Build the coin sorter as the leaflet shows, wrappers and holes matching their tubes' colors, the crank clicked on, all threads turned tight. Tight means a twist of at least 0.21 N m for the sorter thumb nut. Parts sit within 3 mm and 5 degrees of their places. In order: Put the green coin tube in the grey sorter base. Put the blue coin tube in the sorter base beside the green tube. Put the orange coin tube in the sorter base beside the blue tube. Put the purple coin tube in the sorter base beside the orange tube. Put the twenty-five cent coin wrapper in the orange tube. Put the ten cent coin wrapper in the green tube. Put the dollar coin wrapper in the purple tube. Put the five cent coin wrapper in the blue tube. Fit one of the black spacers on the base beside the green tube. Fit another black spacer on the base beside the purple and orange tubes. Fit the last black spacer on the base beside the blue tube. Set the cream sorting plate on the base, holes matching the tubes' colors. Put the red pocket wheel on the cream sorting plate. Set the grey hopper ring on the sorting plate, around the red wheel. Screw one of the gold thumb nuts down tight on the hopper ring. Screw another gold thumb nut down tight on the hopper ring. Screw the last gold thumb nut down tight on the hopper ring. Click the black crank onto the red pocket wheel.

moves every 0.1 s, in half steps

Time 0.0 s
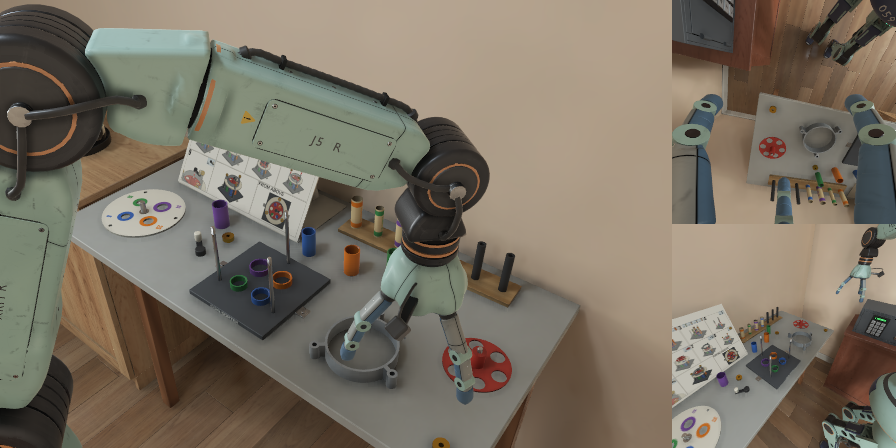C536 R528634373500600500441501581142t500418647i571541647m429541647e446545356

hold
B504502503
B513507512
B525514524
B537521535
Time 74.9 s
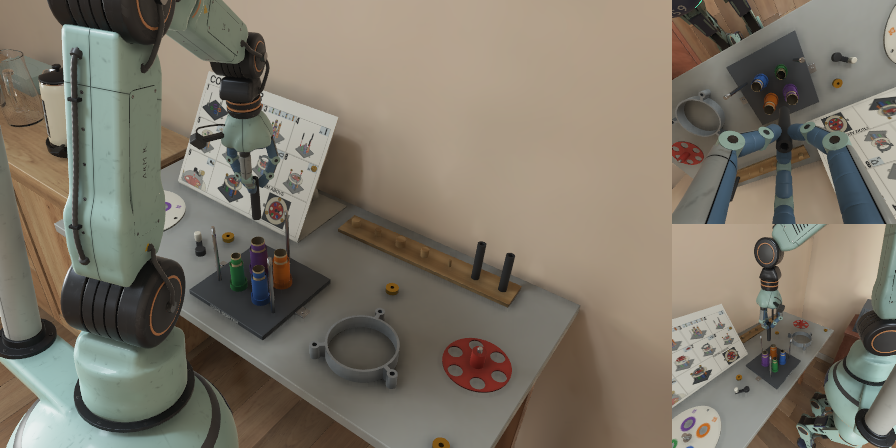C536 R460648486503600504502496600011t500488646i511507646m487508646e443542410

R391474488500494502500
R418492492500496502500
R454512496500496502500
R480514500
hold
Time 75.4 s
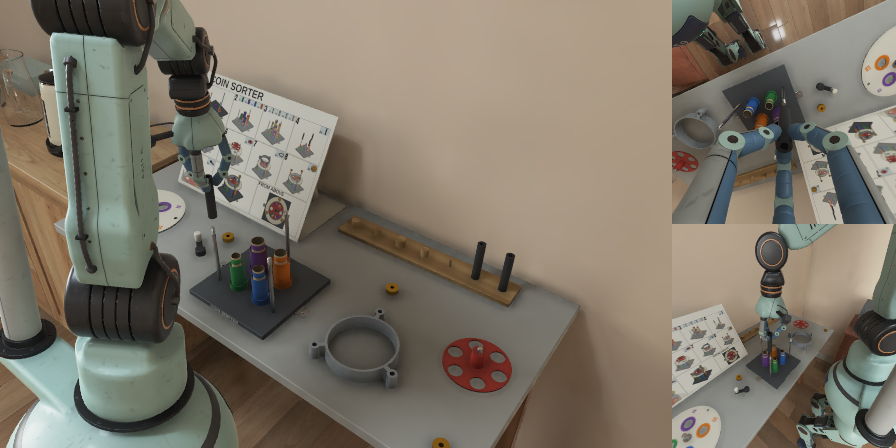C536 R441647484502600504498496600011t500488646i511507646m487508646e442541405

hold
hold
R498514500
R498526500498500498500
R498528500
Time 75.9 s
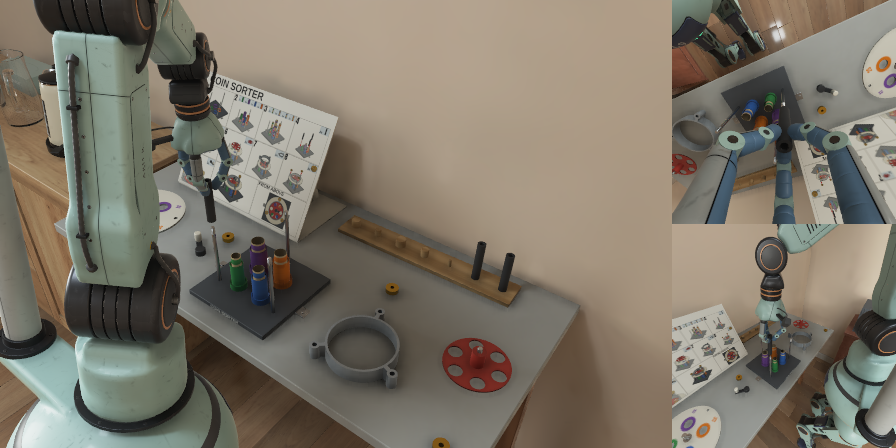C536 R441649484502600504498496600011t500488646i511507646m487508646e442541407

R498524500498500498500
R498526500
R500534500i483488489
R500548500
R500560500
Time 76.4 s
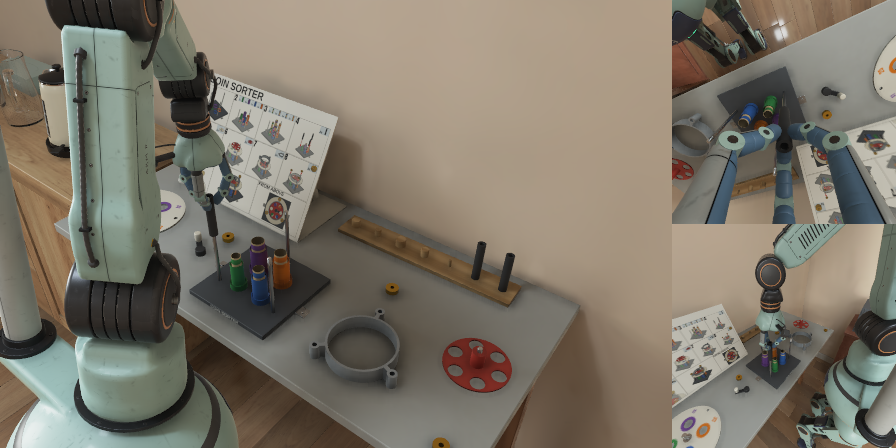C536 R441659484503600503498497600011t500488646i512507646m487508646e442542413

R500568500
R500568500
R502568500
R502568500
R500564500
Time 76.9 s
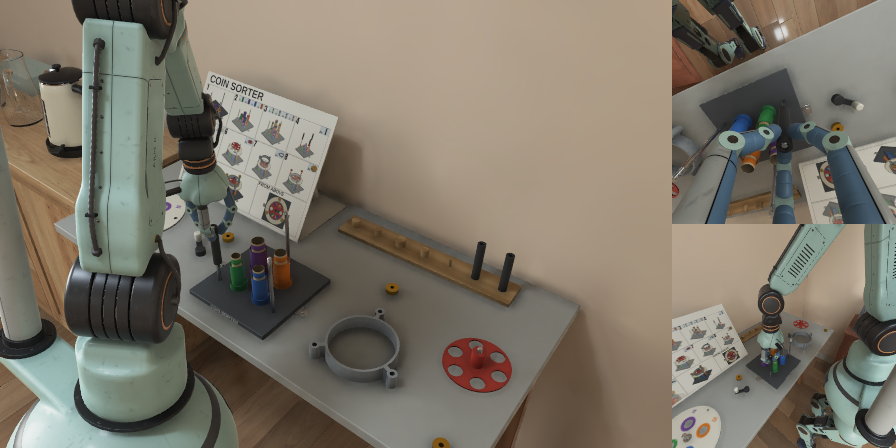C536 R441677484503600503498498600011t500488646i512507646m487508646e442547428

R500558500
R500546500
R500530500
R500512500
hold
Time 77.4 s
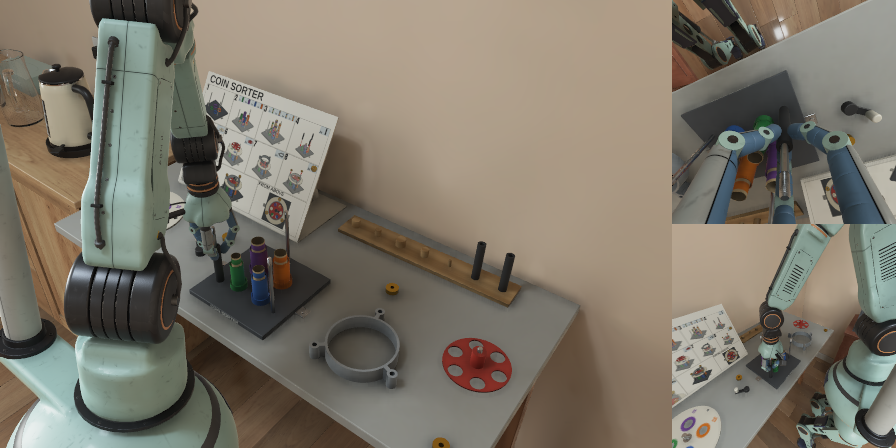C536 R441688484503600503497497600011t500488646i512507646m487508646e442551436

hold
Rt499512494i486492492m516491491
Rt500504498i495497498m506497497
Rt500499500i501500500m499500500
Rt500497500i503501500m497502500
Rt500495500i504502500m496502500
Rt500488500i509505500m491505500
Rt500490500m493504500
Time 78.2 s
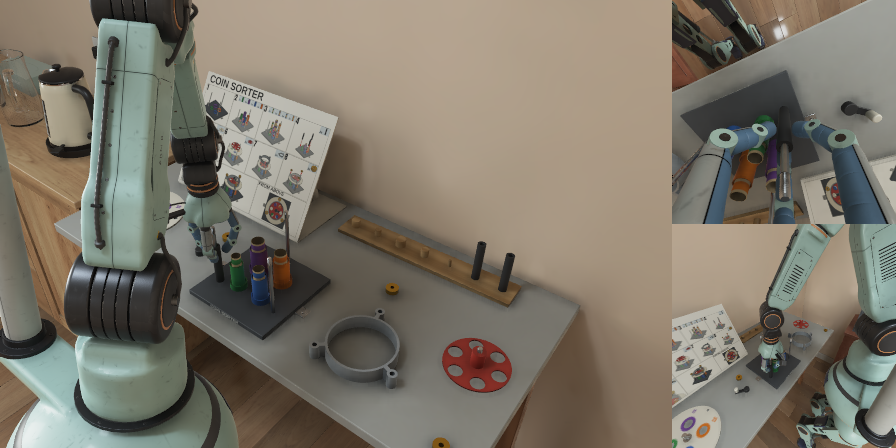C536 R441688484503600503497497600027t500478646i518510646m480512646e442551437

Ri505503500m496502500
hold
Rm501500500
hold
R500498500
hold
R500494500
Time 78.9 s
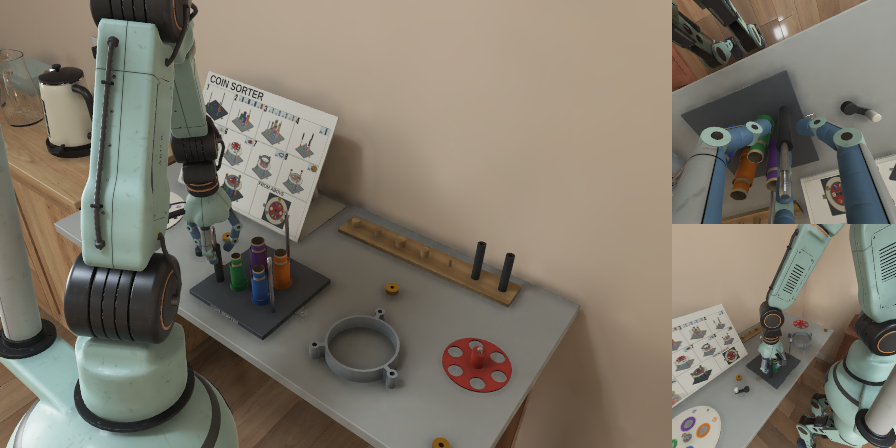C536 R441688484503600503497497600034t500475646i521512647m479513646e442551436

R500488500
R500472500
R500458500
R500448500
R500442500
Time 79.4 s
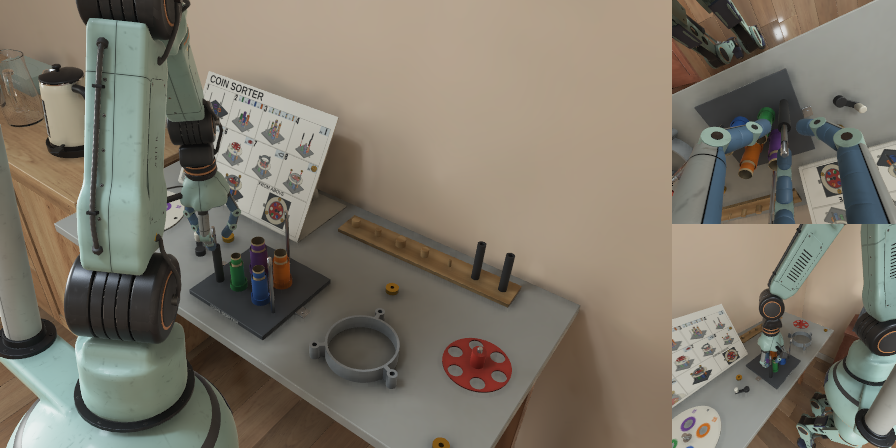C536 R441677484503600503497497600034t500475646i521512647m479513646e442547429

R500438500
R506438501
R544456502500504500500
R588480504500508500500
R614498507498512502500
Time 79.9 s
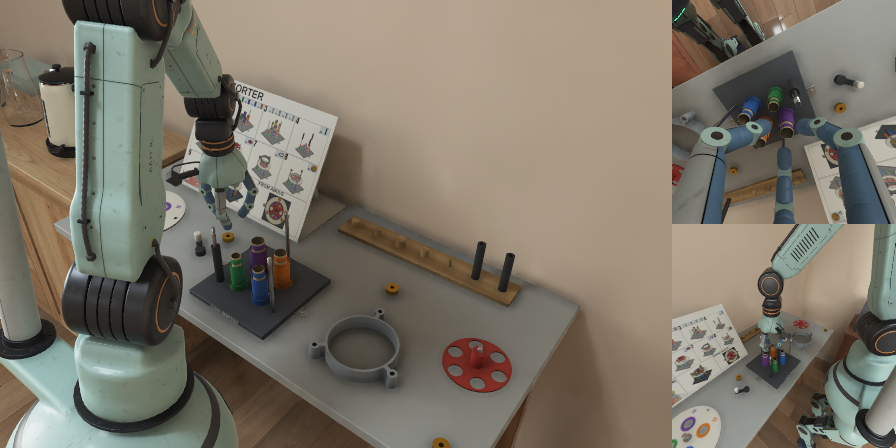C536 R454666485503600503501497600034t500475646i521512647m479513646e443544419

R622506508498512502500
R624510506498512500500
R626510506500512498500
R626510506500512498500
R626510506498512498500
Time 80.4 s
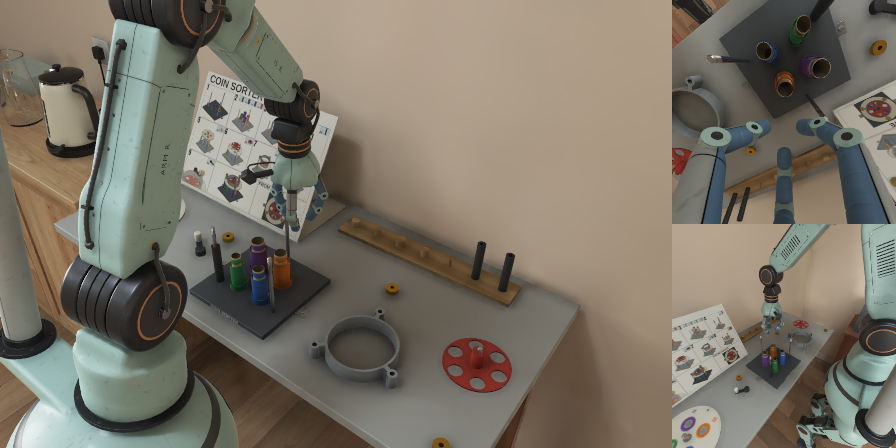C536 R483668486501600502511498599034t500475646i521512647m479513646e453548426

R628512506498512498500
R624512506500512498500
R626510506500512498500
R626510506500512500500
R628512508500512500500
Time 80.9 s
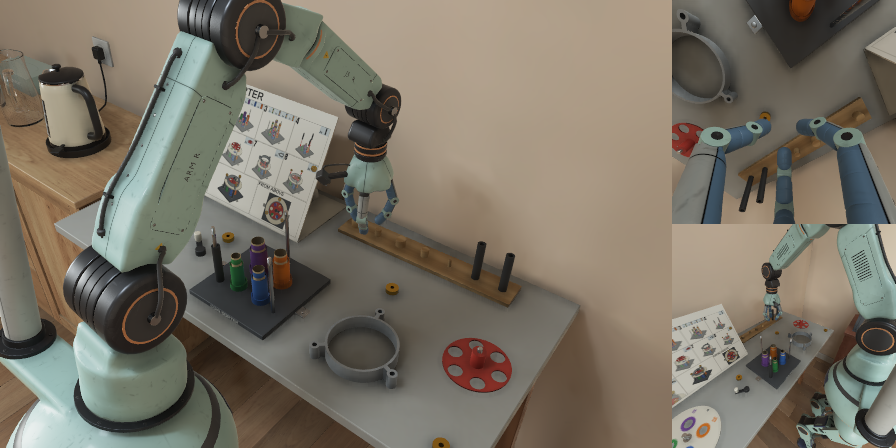C536 R521670488500600501524499597034t500475646i521512647m479513646e470557434

R628512508500512498500
R628510506500512498500
R624510506500510498500
R626512506500510500500
R624512508500512500500
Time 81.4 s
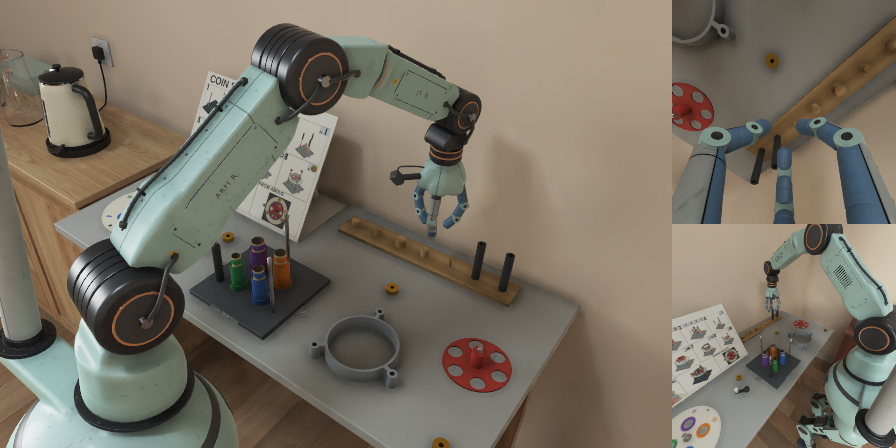C536 R555673490499600500534500594034t500475646i521512647m479513646e490574440

R622510508500512498500
R612512507500510498500
R580522504500508498500
R544532502
R518522502500502498500
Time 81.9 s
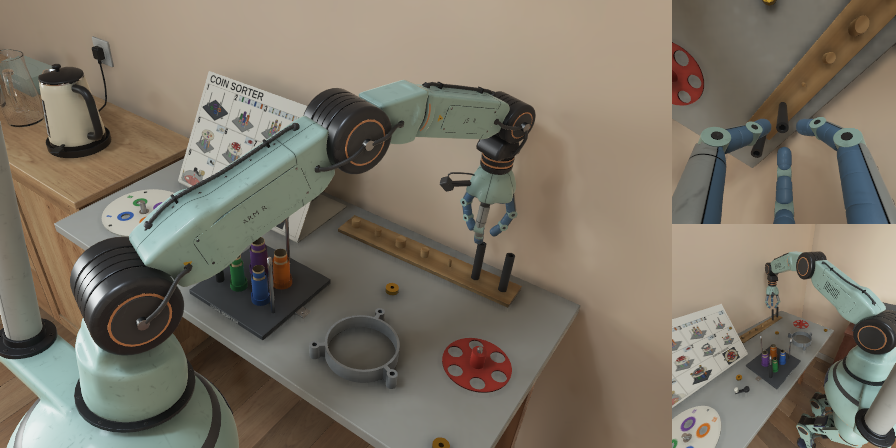C536 R577678491500600500540500592034t500475646i521512647m479513646e505598443

hold
hold
hold
R504518500t500504500i496498500m504497500
R506536501
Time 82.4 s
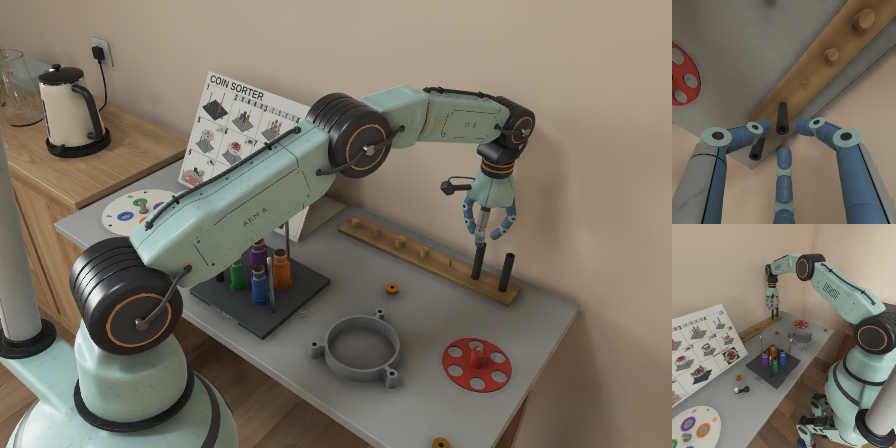C536 R577680491500600500540500591032t500475646i521512647m479512646e506600443

R504544500t500504500i496498500
R502540500t500504500i496497500m504498500
R500524500t500504500i496497500m504498500
Rt500504500i496497500m504498500
Rt500504500i495498500m504498500
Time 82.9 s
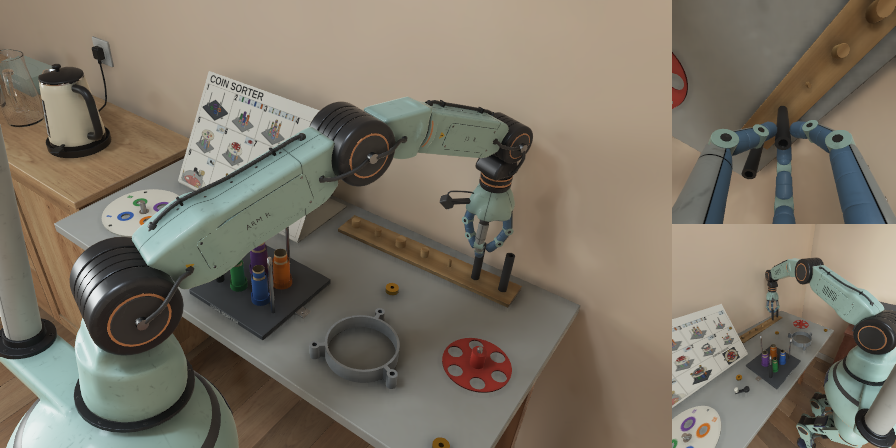C536 R578688491500600500540500591018t500482646i515508647m485509646e507604444

Rt500504500i495498500m504498500
Rt500504500i495498500m504497500
Rt500503498i495497497m505497497
R500498500t500509495i488492492m512493492
R500482500t500515492i481489487m519489487
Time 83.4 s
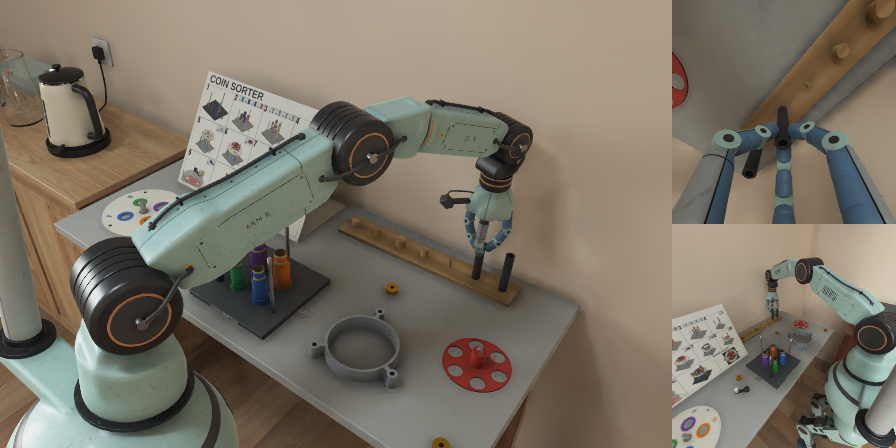C536 R577687491500600500540500591012t500485646i511506646m488507646e507604444

R500462500t500515492i481489487
R496444500
R486436501
R449444505500504500500
R411454510500508500500i483488488
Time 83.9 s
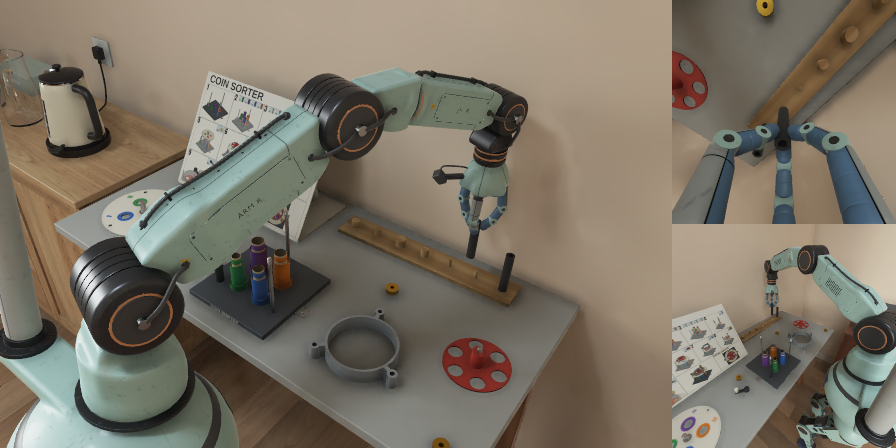C536 R570673492500600500542499591011t500485646i510507646m488507646e502593443

R391460510500508500500
R387464509500508500500
R387464509500508502500
R387462509500508502500
R387464509500508502500
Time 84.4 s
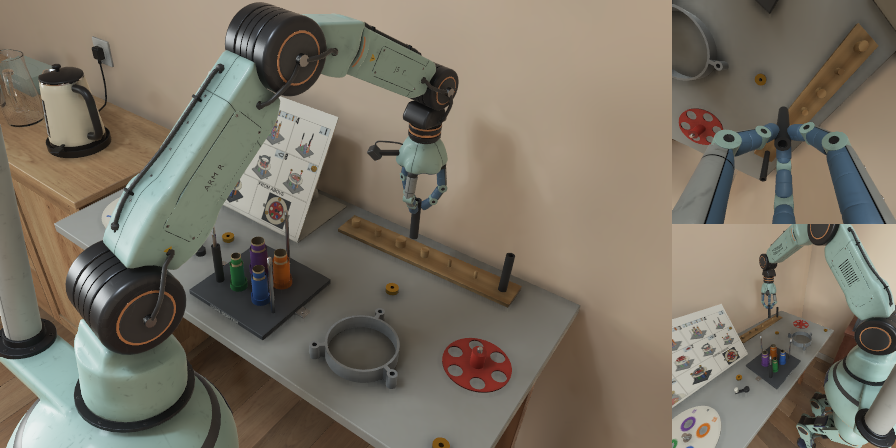C536 R539663494501600501549498587011t500485646i511507646m488507646e482567439

R386464511500508502500
R388464511500508502500
R388462511500508502500
R386462511500508502500
R386464511500508502500
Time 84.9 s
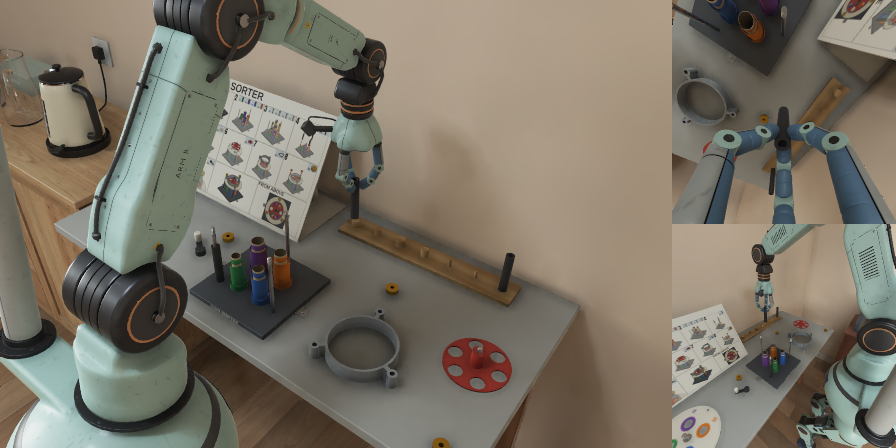C536 R511654497502600502555498584011t500485646i511507646m488507646e463554432

R388464511500510502500t500515492i484487488
R388464511500510502500
R390464512500508502500
R399470510500506502500
R429492507500504502500
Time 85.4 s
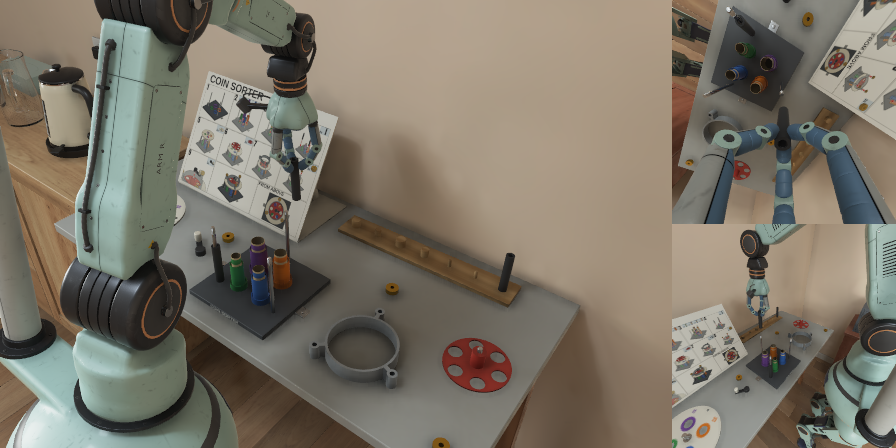C536 R480644499502600502562497579011t500485646i511506646m488507646e450547424

R461512506500504502500
R485514505
hold
hold
hold
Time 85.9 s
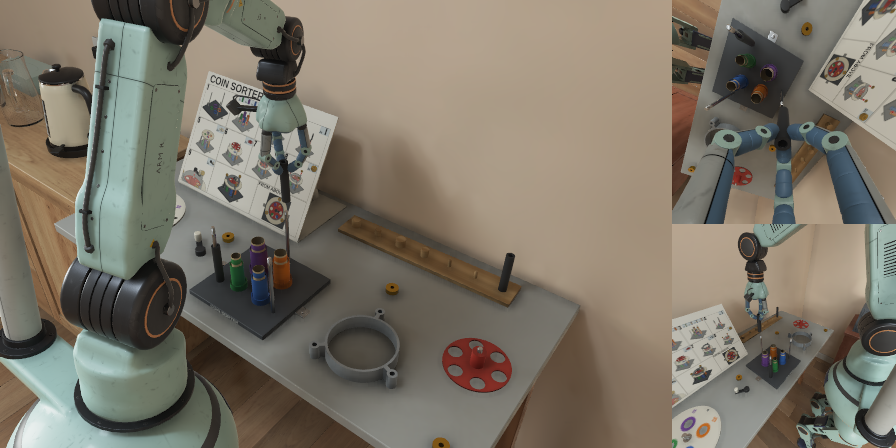C536 R476646500501600502563498578011t500485646i511506646m488507646e449547424

R500512500
R500524498498500502500
R500528498
R500524500
R500528500
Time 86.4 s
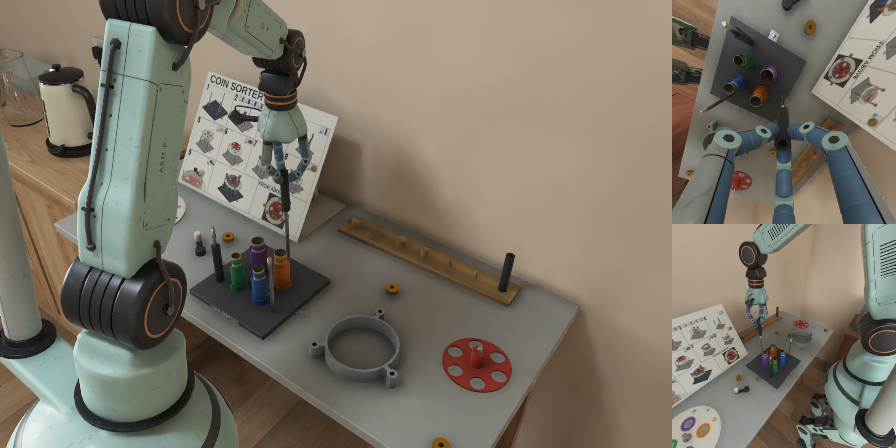C536 R476652499500600501563499578011t500485646i511506646m488507646e450548427

R500534500
R500548500
R500562500
R502568500
R502566500500500500500
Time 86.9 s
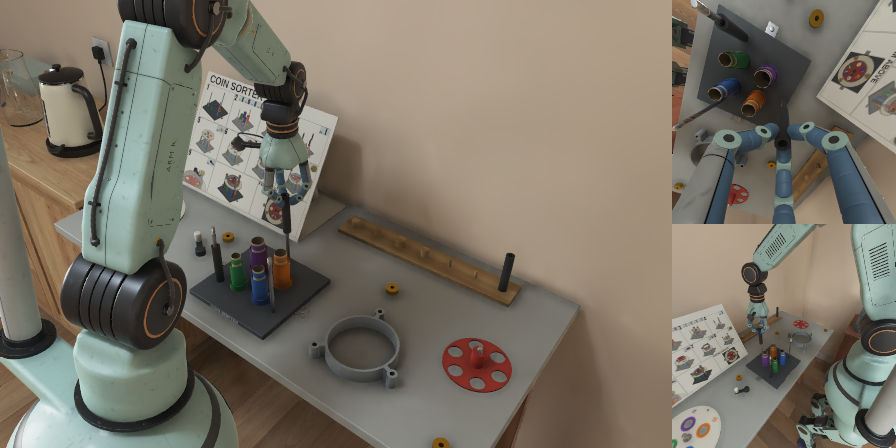C536 R476668499500600500563499578011t500485646i511506646m488507646e453551433

R500568500i484487489
R500566500
R500566500
R500560500
R500546500
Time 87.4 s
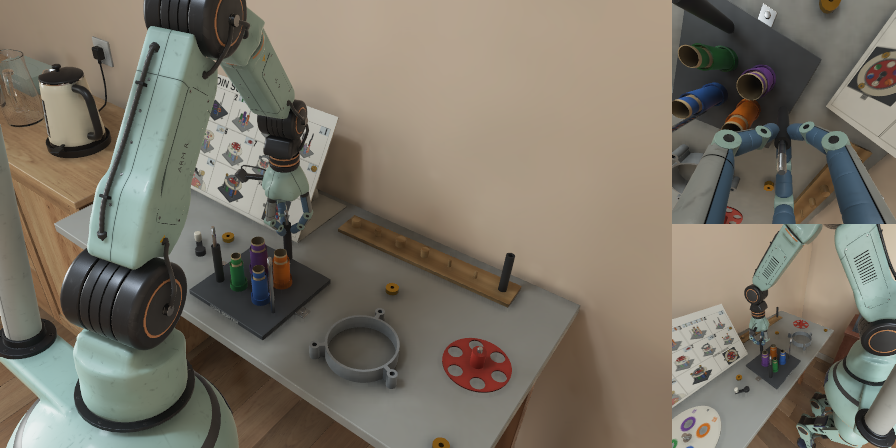C536 R476684500500600500563500578011t500485646i511506646m488507646e457558443

R500528500
hold
R500502500
R500500500
hold
Rt500512494i488490492m513492493
Rt500504498i496496498m505497498
Rt500499500i501500500m499501500
Rt500497500i503502500m498502500
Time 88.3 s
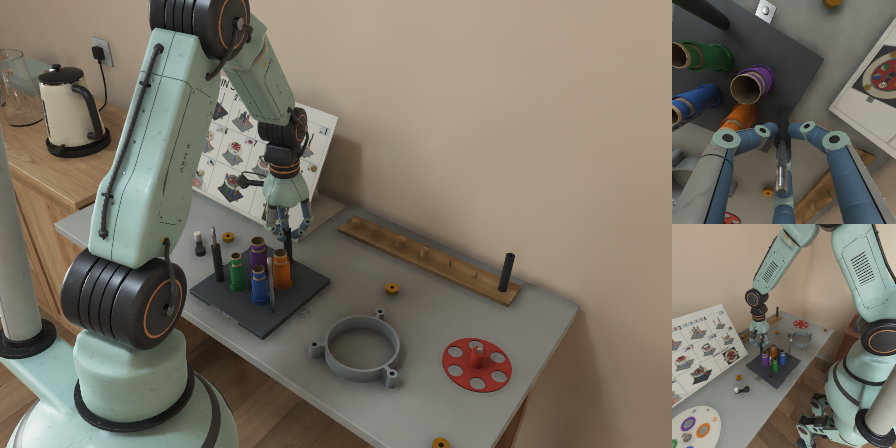C536 R477687500500600501563499578014t500483646i513507647m487507646e457559445

R500500500t500495500i504502500m496503500
Rt500491500i510506500m491505500
Rt500493500i508505500m492504500
Rt500496500
hold
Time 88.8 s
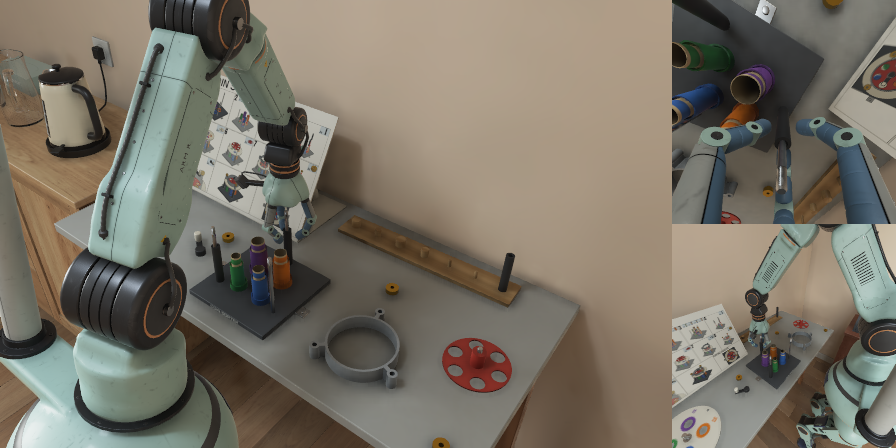C536 R477687500500600501563499578033t500475646i521512646m479512646e457559445

hold
R500498500
R500494500
R500486500
R500472500
R500456500
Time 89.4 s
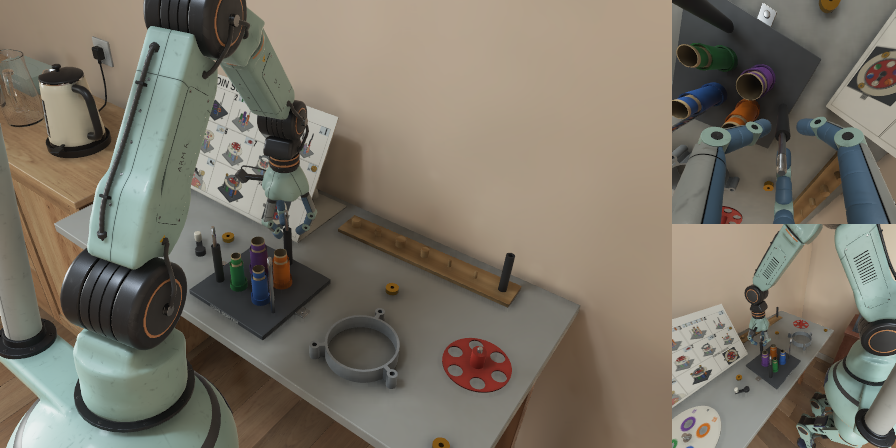C536 R477684500500600501563499578034t500475646i522512646m478512646e457558443

R500446500
R500438500
R500434500
R510434499
R551462491498504500500
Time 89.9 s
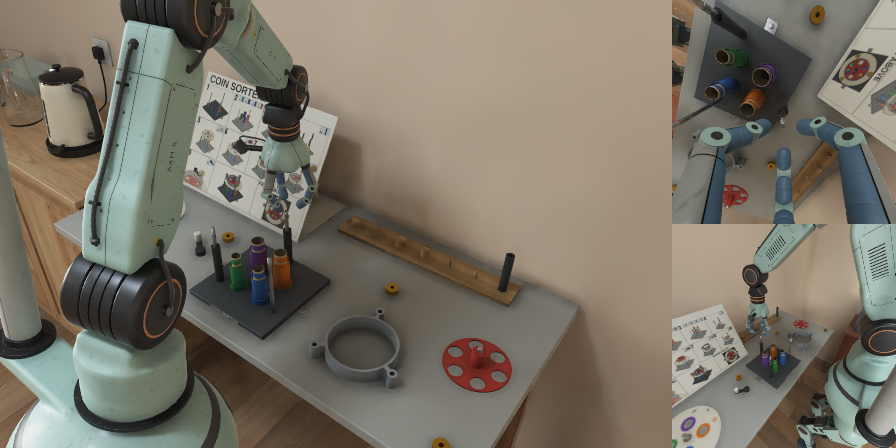C536 R479666499501600501563499578034t500475646i522512646m478512646e453552434

R598488485500510498500
R622506481500512498500
R626510482500510496500
R626512480500510496500
R628512480500512496500
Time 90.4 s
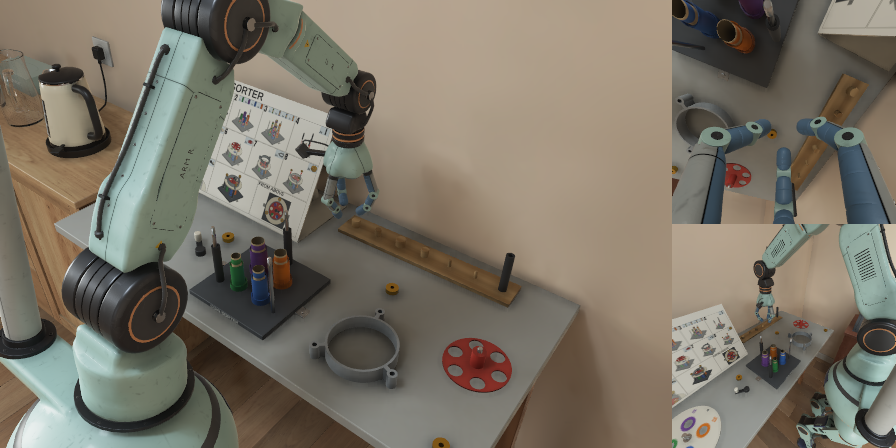C536 R511667494502600501570498571034t500475646i522512646m478512646e465556435

R628512480500512496500
R628512480500512496500
R628512480501512494500
R630514480501512494500
R626514482500510496500
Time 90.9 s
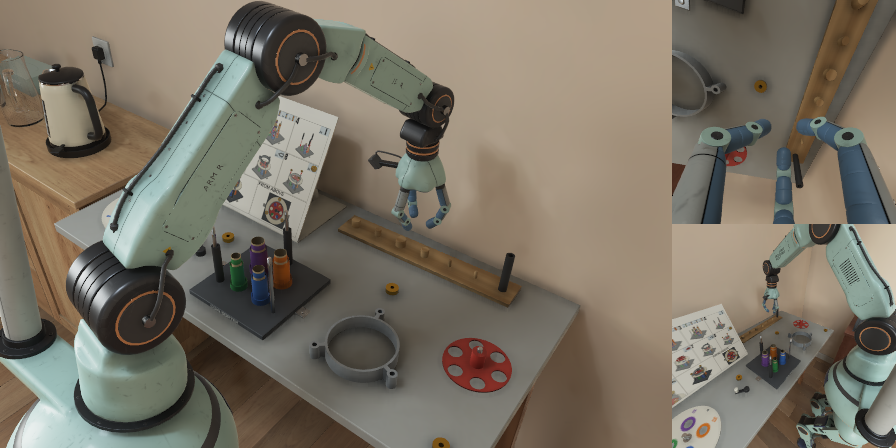C536 R546670489504600501578496563034t500475646i522513646m478512646e482567438

R628514480500510496500
R628512480501512494500
R628512480501512494500
R624512482501510494500
R616516483500510496500
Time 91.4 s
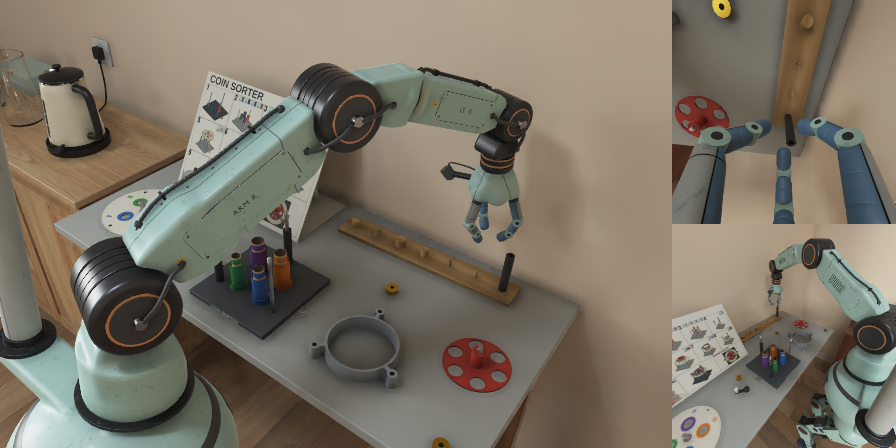C536 R580673484507600500584494554034t500475646i522513646m478512646e502588439

R584524488500508496500
R545532494
R518520500
R506508501
hold
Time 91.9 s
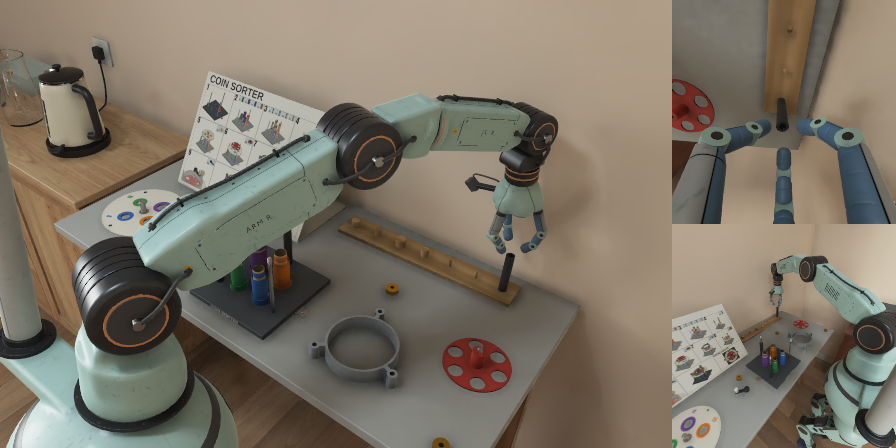C536 R589678482509600500585493552034t500475646i522513646m478512646e510602439

hold
R502518500t500504500i496498500m503498500
R506536501
R506546499t500504500
R502542500t500504500i496498500m503498500
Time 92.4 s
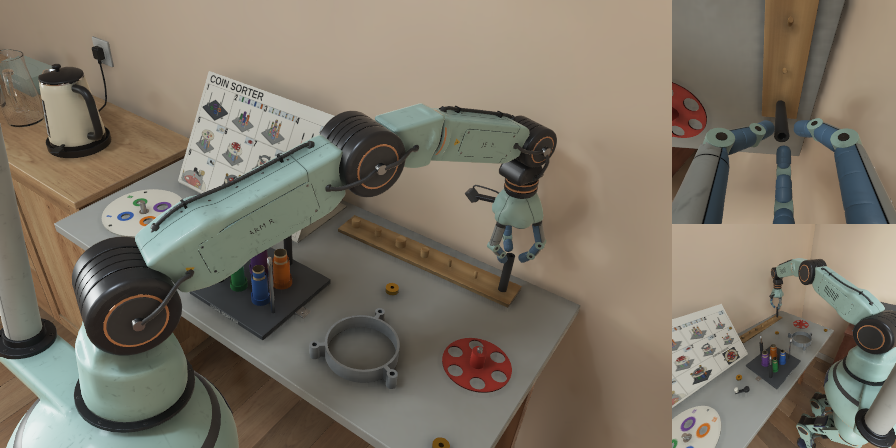C536 R590686482509600500585493552027t500479646i518511646m481511646e511606439

R500524500t500504500i496498500m503498500
Rt500504500i496498500m503498500
R500500500t500504500i496498500m504498500
Rt500504500i496498500
Rt500504500i496497500m504498500
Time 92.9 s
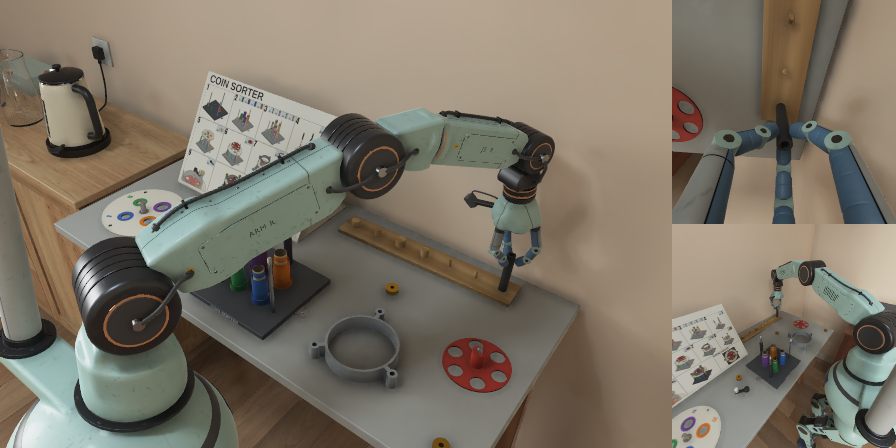C536 R590687482509600500585492552015t500485647i513508647m485508646e511607440

Rt500500501i496497500m501500500
Rt500505498i493496496m507496497
Rt500511494i486492491m514492492
R500498500
R500480500
R500460500i489492493
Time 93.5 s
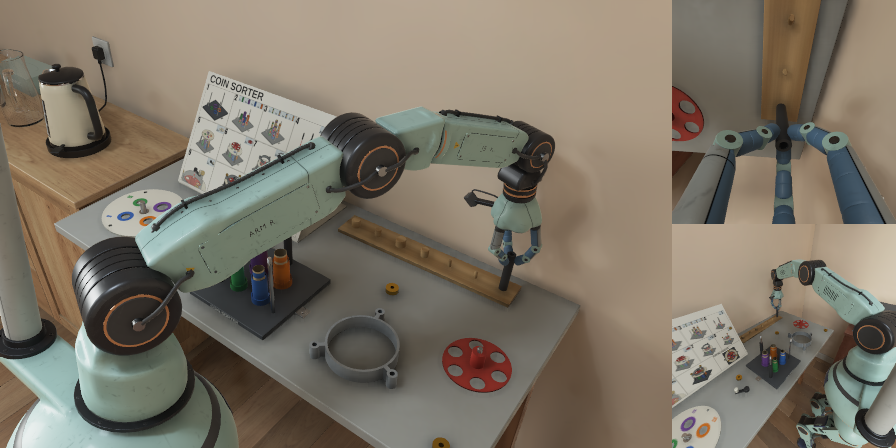C536 R590686482509600500585492552012t500486646i511507646m486507646e511606440

R494442499i488492492
R484434496500502500500t500511494m513492492
R451446491500506500500i488491492m514492492
R415464486500510500500t500512494i487491492
R391468484500512498500t500513493i486490491m515491491
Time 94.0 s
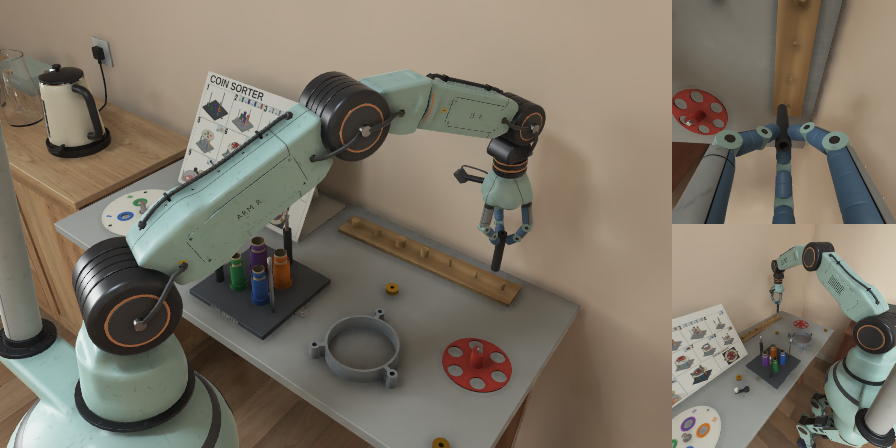C536 R580672481509600500587492549012t500486646i511507646m487507646e502587437

R383468481500512498500t500515492i484489489m517490489
R381468481498512500500
R381470481498512502500
R381470481498514502500
R381468481498514500500
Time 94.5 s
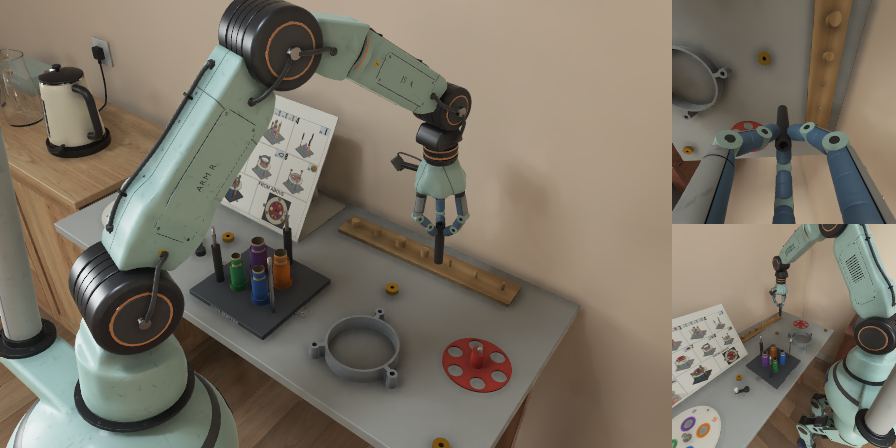C536 R548664475512599499592490538011t500486646i511507646m487507645e479560430

R383468481498512500500
R381470481500512502500
R381470481498514502500
R383468483498514502500
R383468483498512502500
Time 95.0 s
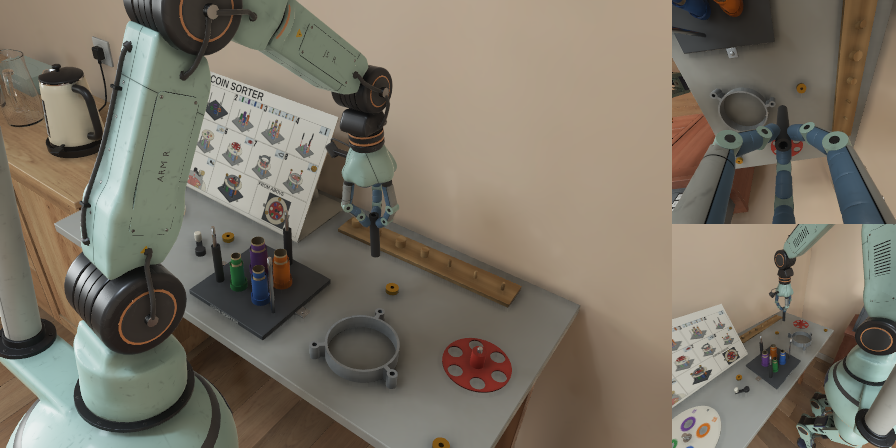C536 R517655470513599497595488527011t500486646i511507646m487507645e457546419

R381468481498512500500i484488489m516489490
R381470481498512500500
R381470483498514502500
R385470483498514502500
R389470483498512502500
